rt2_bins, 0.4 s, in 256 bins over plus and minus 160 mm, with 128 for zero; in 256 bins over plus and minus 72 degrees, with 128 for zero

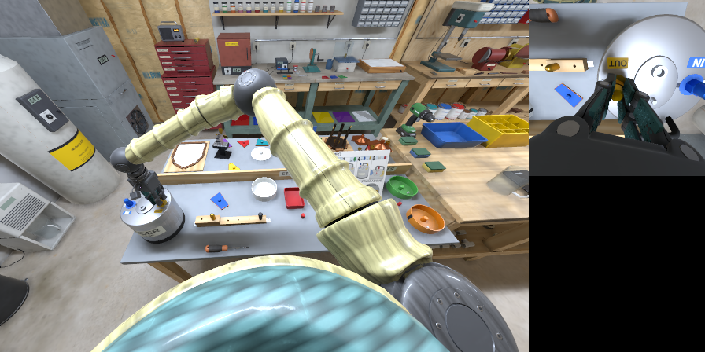R 691 256 226, 1 0 -100, 56 83 0, 15. Base. Head -20 48. Camera 124 -27 860, 63 -23 -74, -34 -94 0

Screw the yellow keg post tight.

0 128 128 128 128 129 47 236 128 128 128 128 128
